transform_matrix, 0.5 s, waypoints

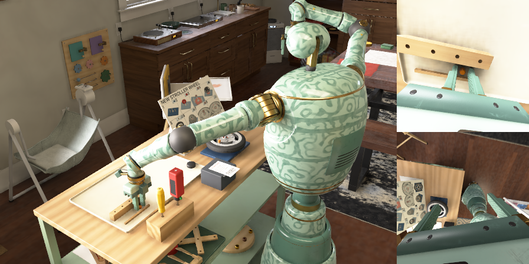R 408 -300 449, 0 0 -100, -74 -67 0, 110. L 311 641 19, 0 1 -100, 32 -95 -1, 25. Base. Camera -917 1149 1050, 74 -48 -47, -56 -83 -3
right matrix: 0.669 -0.744 0.001 0.408 -0.744 -0.669 0.001 -0.300 0.000 -0.001 -1.000 0.449; gripper: 0.110
left matrix: 0.949 0.317 -0.004 0.311 0.317 -0.948 0.013 0.641 0.000 -0.013 -1.000 0.019; gripper: 0.025
base: 0.000 0.000 0.000

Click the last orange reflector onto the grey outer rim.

right matrix: 0.669 -0.744 0.000 0.408 -0.744 -0.669 0.001 -0.300 -0.001 -0.001 -1.000 0.449
left matrix: 0.948 0.317 0.000 0.311 0.317 -0.948 0.005 0.641 0.002 -0.005 -1.000 0.020; gripper: 0.000
